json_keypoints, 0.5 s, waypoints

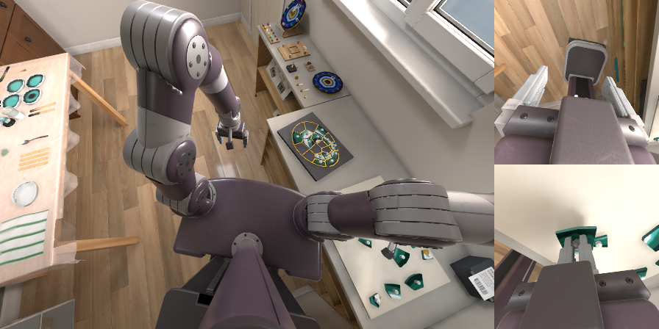R 80 -488 843, -1 1 -100, -13 -99 0, 12. L 326 126 965, 0 0 -100, 0 -100 0, 94. Base. Camera -4 8 1587, 36 6 -93, 17 -99 0
{"right": {"points": [80.7, -488.2, 962.8, 81.9, -471.7, 842.8, 77.6, -503.3, 842.7]}, "left": {"points": [325.9, 125.3, 1084.6, 325.8, 68.6, 964.4, 325.8, 182.6, 964.7]}, "base": [0.0, 0.0, 0.000]}

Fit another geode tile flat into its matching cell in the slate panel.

{"right": {"points": [190.0, -407.3, 962.2, 184.1, -398.3, 842.3, 195.2, -415.0, 842.1]}, "left": {"points": [326.3, 125.7, 1084.4, 326.2, 68.7, 964.4, 326.2, 182.7, 964.5]}}
